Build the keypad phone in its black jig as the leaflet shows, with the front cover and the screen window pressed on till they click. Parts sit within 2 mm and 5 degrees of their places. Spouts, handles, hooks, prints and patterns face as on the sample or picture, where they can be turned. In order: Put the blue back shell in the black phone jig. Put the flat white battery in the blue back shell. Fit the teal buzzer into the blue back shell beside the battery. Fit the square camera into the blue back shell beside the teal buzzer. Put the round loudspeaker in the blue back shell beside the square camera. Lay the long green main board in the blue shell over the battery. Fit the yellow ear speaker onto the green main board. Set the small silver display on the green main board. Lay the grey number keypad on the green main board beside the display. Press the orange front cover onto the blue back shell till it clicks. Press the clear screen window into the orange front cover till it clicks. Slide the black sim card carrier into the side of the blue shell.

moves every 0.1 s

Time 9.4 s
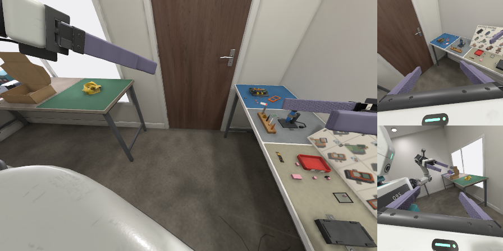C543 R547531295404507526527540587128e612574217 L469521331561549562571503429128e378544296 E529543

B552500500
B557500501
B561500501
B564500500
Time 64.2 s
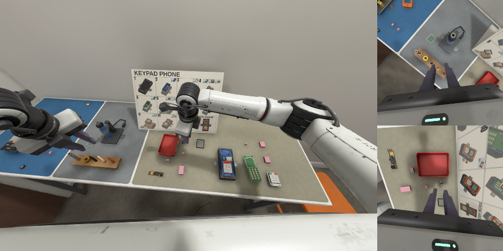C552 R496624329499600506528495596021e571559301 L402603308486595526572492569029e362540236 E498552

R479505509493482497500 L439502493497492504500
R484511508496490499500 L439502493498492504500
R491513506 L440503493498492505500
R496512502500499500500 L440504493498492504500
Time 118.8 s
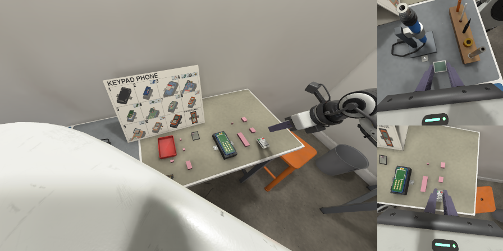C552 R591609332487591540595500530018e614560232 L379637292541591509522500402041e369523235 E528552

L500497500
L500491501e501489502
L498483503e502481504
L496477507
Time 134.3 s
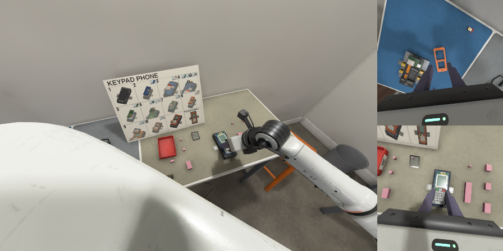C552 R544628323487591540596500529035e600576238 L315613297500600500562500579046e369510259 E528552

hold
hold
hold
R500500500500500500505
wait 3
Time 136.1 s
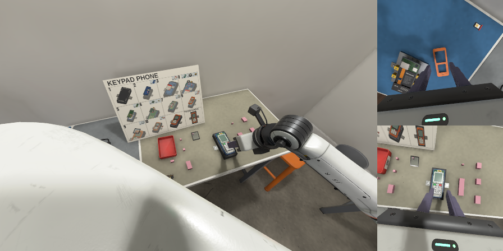C552 R550617317491591540597499526040e606571235 L315626296500600500561500579061e367517262 E528552

R536485462497510496500 L500511500
R536484462498511496500 L500505500
R532483466498511496500
R526485473498510497500
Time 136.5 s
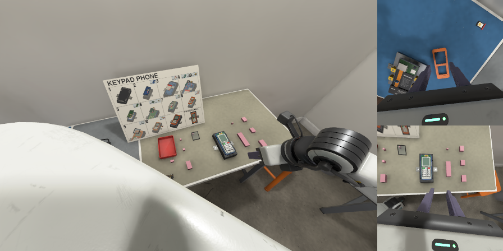C552 R565610301502592539599493510040e615567223 L315629296500600500561500579061e367519263 E528552

R520488480498508497500
R514493486499505498500
R509496491500503499500
R504498495
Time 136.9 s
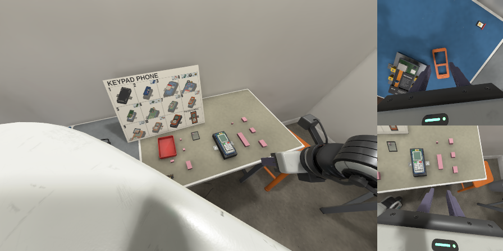C552 R572606294508592538600491502040e618564218 L315629296500600500561500579061e367519263 E528552

hold
hold
L501506501
L502512501
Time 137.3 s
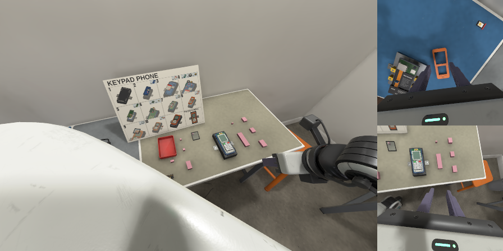C552 R572606293508592537600490501040e618564218 L315630297500600500561500579061e367520263 E528552

L502515501e499510499
L501515501501500500500e498512498
L501512501e499508502
L501508500
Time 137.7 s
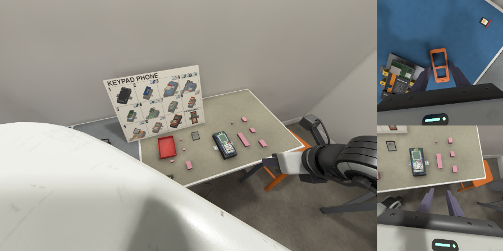C552 R572606293508592537600490501040e618564218 L316637297500600501561500579061e367524263 E528552

L500504500
hold
hold
L500500500500500500486
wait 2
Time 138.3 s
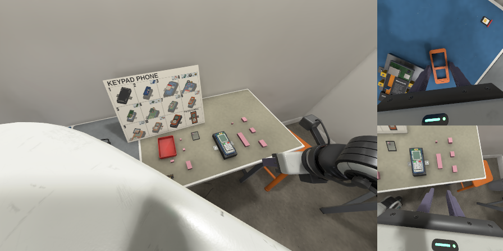C552 R572606293508592537600490501040e618564218 L316638297500600501561500579061e366525264 E528552

hold
hold
L500500500500500500496
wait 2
Le499503496
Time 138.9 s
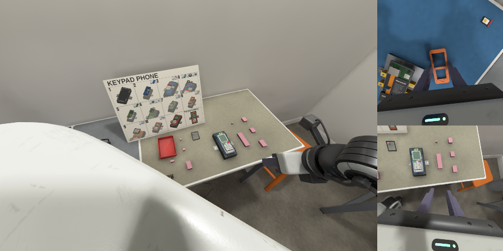C552 R572606293508592537600490501040e618564218 L316638297500600501561500579050e366525264 E528552

Le498508488
Le498511484
Le498514483
Le499515483
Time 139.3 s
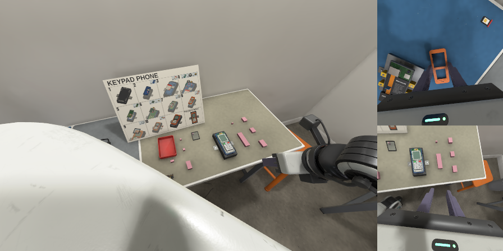C552 R572606293508592537600490501040e618564218 L316638297500600501561500579050e366529257 E528552

Le499516484
Le500519486
R500500500 Le501519487
L500497500e501513490
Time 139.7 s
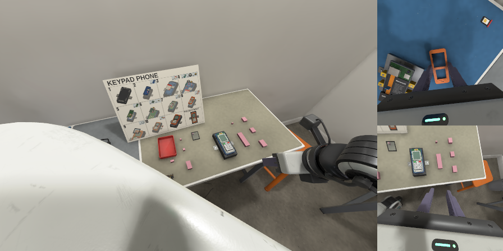C552 R572605293508592537600490501040e618564218 L316638297500600501561500579050e366537251 E528552

L500491500e501504492
L502486501
L506481503
L513476508499501500500
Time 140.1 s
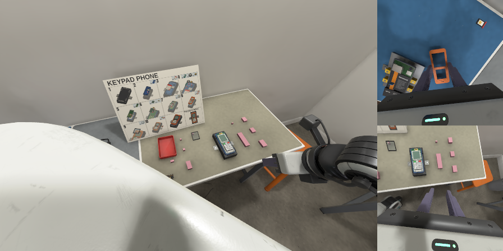C552 R572606293508592537600490501040e618564218 L317632298500600501561500579050e366535247 E528552

L521473513499503500500
L530471517499508501500
L539470520498514502500e503476493
L545471521497518503500e503479496
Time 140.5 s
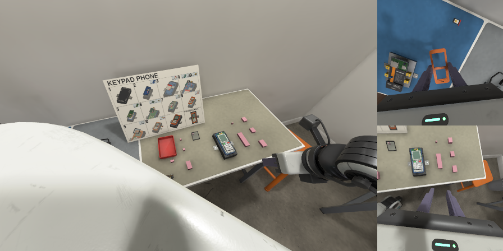C552 R572606293508592537600490501040e618564218 L330619305497600499570503571050e367525245 E528552

L549473520496521503500e503481498
L551476520496524503500e502485503
L553479519497526502500e501489506
L555481517497527501500e501491509
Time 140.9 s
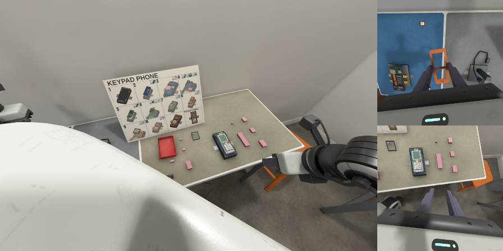C552 R572606293508592537600490501040e618564218 L353608314490599496590511541050e368518245 E528552

L556482516496528501500e499496512
L557485515497529500500
L558487514497529499500
L559489512498530498500
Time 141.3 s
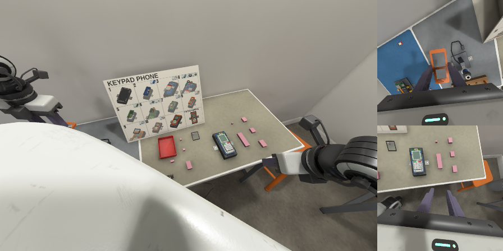C552 R572606293508592537600490501040e618564218 L378600320486599497599514497050e368516252 E528552

L560490512498531498500
L560492511498531497500e498511529
L560494509498531495500e500514532
L559495508499531494500e502514533
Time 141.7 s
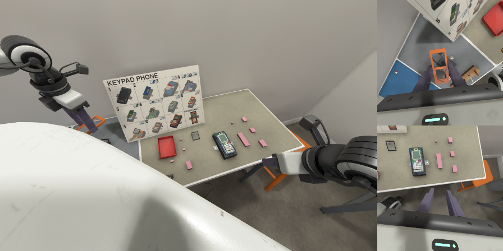C552 R572606293508592537600490501040e618564218 L405596325489599500587509451050e367520265 E528552

L559496507499531494500e505515538
L559497507500531495500
L559499506501531495500
L559501504501531495500
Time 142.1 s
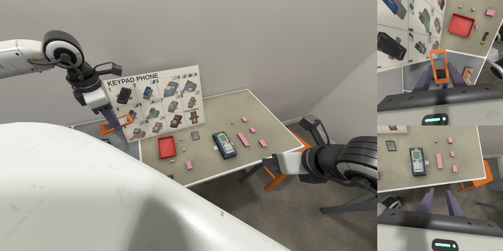C552 R572606293508592537600490501040e618564217 L431595328497600503554504416050e371527284 E528552

L559502503502531495500
L559503503503532496500
L560504502503532497500
L560506502503531497500
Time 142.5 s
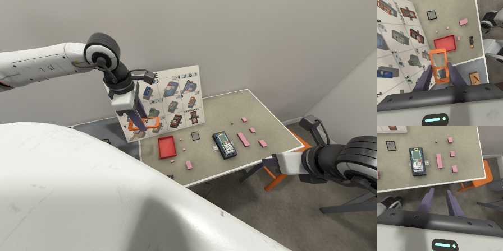C552 R572606293509592537600490501040e618564218 L458596329505600506507506400050e383536305 E528552

L560507502503531498500
L560508500503531498500e547517538
L560510500503531499500e552514534
L560511500502531501500
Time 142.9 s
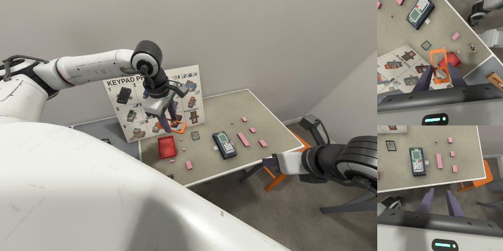C552 R572606293509592537600490501040e618564218 L485600329509599506460510409050e404544322 E528552

L560513499501530502500
L560514498501529503500
L559516498501529503500
L557518498500528503500
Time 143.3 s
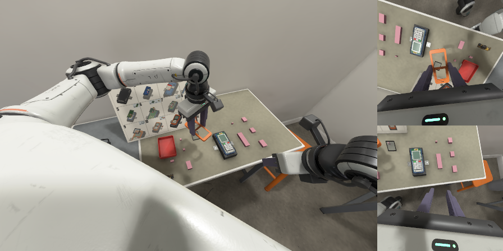C552 R572606293509592537600490501040e618564218 L512606329506600503423507437050e433550331 E528552

L556521498499525504500
L551522498499521504500
L543523499499516502500
L533522500500511501500
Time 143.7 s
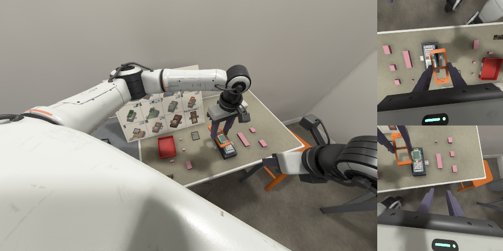C552 R572606293508592537600490501040e618564218 L534616327500600500406500466050e459552330 E528552

L524521500500505500500
L515518500
L507515500
L503510500
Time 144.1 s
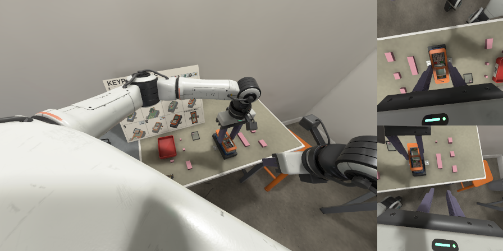C552 R572606293508592537600490501040e618564218 L542624327500600500405500470050e467555327 E528552

L501504501500500500500
hold
hold
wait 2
L500503500
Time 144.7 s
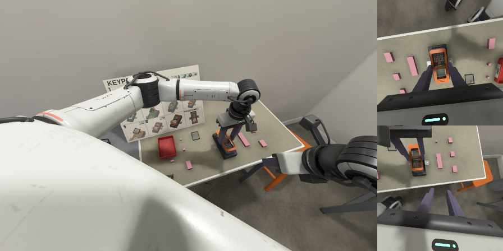C552 R572606293508592537600490501040e618564218 L542625327500600500405500470050e467556327 E528552

L500507500
L501509500
L501508500500501499500
L500507500
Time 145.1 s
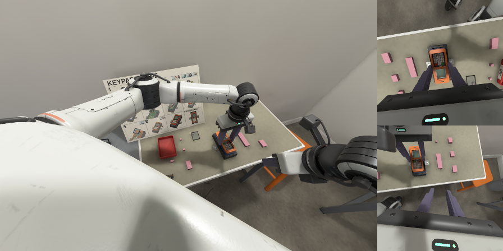C552 R572606293508592537600490501040e618564218 L542628327500600500404500471050e467557326 E528552

L500505500
L500503500
L500502501
hold
hold
L500502500
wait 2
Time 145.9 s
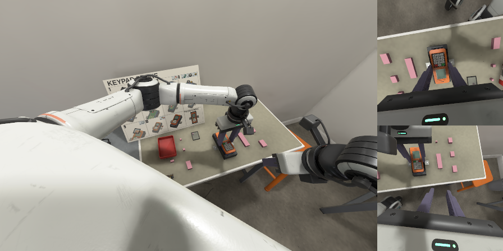C552 R572606293508592537600490501040e618564218 L542630327500600500404500471050e467558326 E528552

L500504500500500500490
L500506500
L499508500
L499511500
L499513499
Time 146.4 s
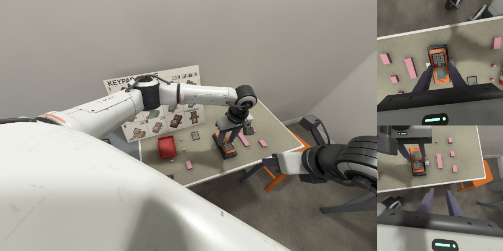C552 R572606293508592537600490501040e618564218 L543630328501600500404501471050e467558326 E528552

L499515499
L499516499
L499517499
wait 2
L499514500
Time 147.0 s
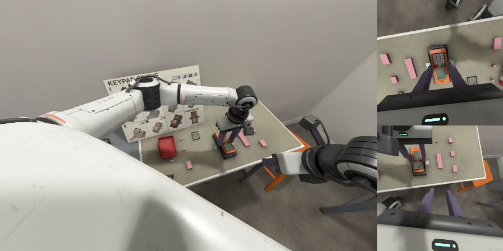C552 R572606293508592537600490501040e618564218 L543630328500600500404500471050e468558326 E528552

L499510500
L499506500
L499502500
L499500501
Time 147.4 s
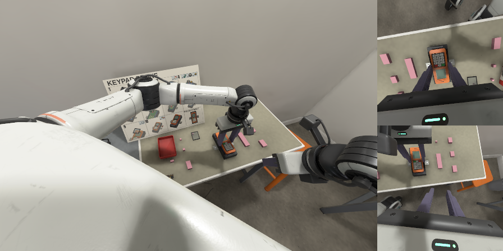C552 R572606293508592537600490501040e618564218 L542630327500600500404500471050e467558326 E528552

L500497501
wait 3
L500500500
L500501500
L500502500
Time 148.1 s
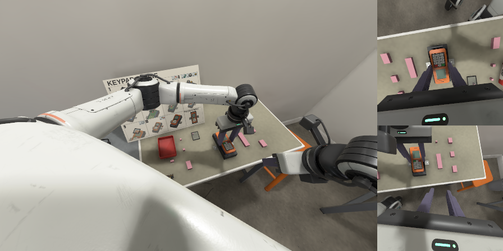C552 R572606293508592537600490501040e618564218 L542629328500600500404500471050e467557326 E528552

L500503500
hold
hold
hold
L500500501500499500510
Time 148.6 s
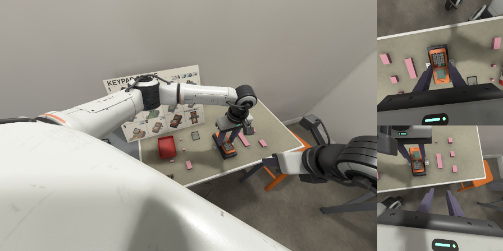C552 R572606293508592537600490501040e618564218 L542630327500600500404500471050e467558326 E528552

L500500501500499500505
hold
hold
L500500499
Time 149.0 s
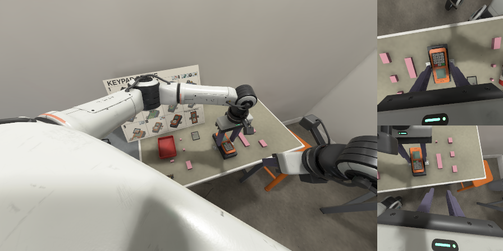C552 R572606293508592537600490501040e618564218 L542630328500600500405500470058e467558326 E528552

hold
hold
hold
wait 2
L500495500
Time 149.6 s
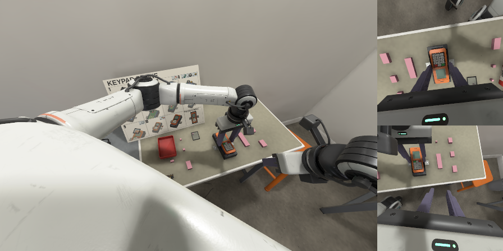C552 R572606293508592537600490501040e618564218 L542630327500600500405500470055e467558326 E528552

L499489500
L497483501
L493481503
L483488507504501501500
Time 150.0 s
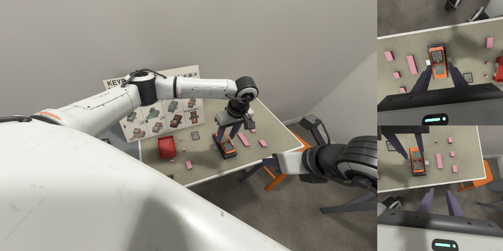C552 R572606293508592537600490501040e618564218 L540622328501600501405501470055e465555328 E528552

L472496510508501502495
L459503515513501503500
L451506518516501505500
L451504518515501506500
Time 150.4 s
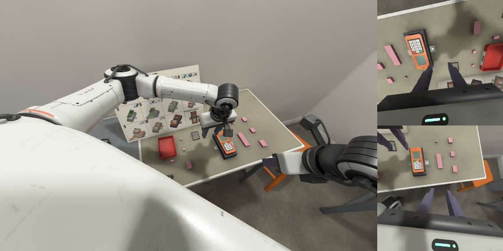C552 R572606293508592537600490501040e618564217 L521624335496598521404502472050e452553331 E528552

L456501516513501506500
L467506512509500505500
L478513508505500503500
L488515504502500502500
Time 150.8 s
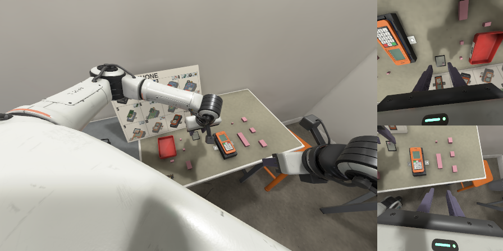C552 R572606293508592537600490501040e618564217 L508627340490594533404500473050e442552331 E528552

L495512502
L499507500
hold
hold
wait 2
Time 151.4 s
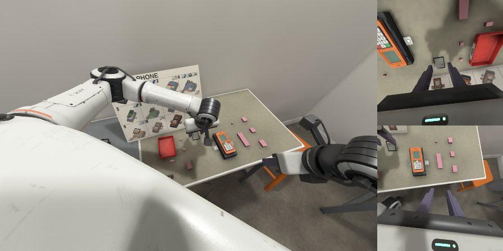C552 R572606293508592537600490501040e618564218 L507630340490594533404499473050e441554331 E528552

L501504501
L501509502
L500512502500500499500
L501512501
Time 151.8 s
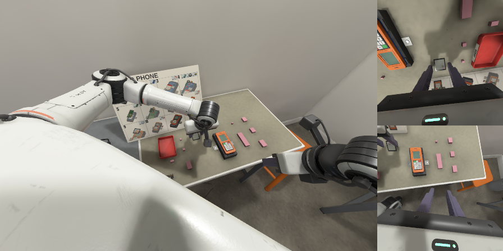C552 R572606293508592537600490501040e618564218 L508634341491594533404500473050e441555331 E528552

L500510501
L500507500
L500503500
hold
L500500500
hold
L500500500500500500486
hold
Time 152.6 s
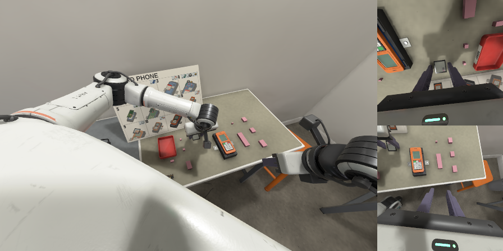C552 R572606293508592537600490501040e618564218 L508636341491594533404500473050e442556330 E528552

hold
hold
L500500500500500500496
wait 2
L500495500
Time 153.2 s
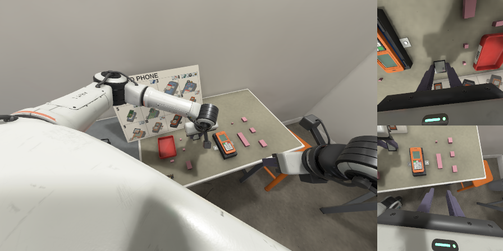C552 R572606293508592537600490501040e618564218 L508636341491594533404500473037e442556330 E528552

L500489500
L502482499
L507478498499499500500
L519481496496499499500
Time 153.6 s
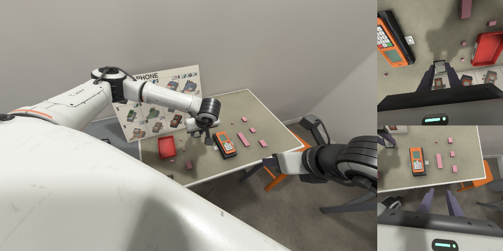C552 R572606293508592537600490501040e618564218 L509629341491594533404500473037e442553331 E528552

L532485493492499497500
L543487490487499495500
L548489488484499494500
L545489489485499495500
